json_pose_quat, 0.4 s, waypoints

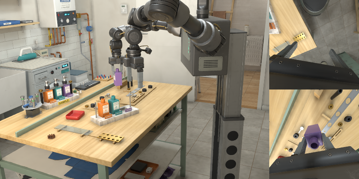R 537 -500 179, 0 -1 -100, -94 -35 0, 50. L 420 290 335, 0 0 -100, -39 92 0, 110. Base. Camera 430 1583 709, -1 -95 -30, -100 2 -3
{"right": {"position": [0.537, -0.500, 0.179], "rotation": [0.003, 0.822, -0.570, 0.001], "gripper": 0.050}, "left": {"position": [0.420, 0.290, 0.335], "rotation": [0.001, -0.198, 0.980, 0.000], "gripper": 0.110}, "base": [0.000, 0.000, 0.000]}

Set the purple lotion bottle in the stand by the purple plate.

{"right": {"position": [0.522, -0.388, 0.205], "rotation": [0.001, 0.956, -0.295, -0.002], "gripper": 0.045}}
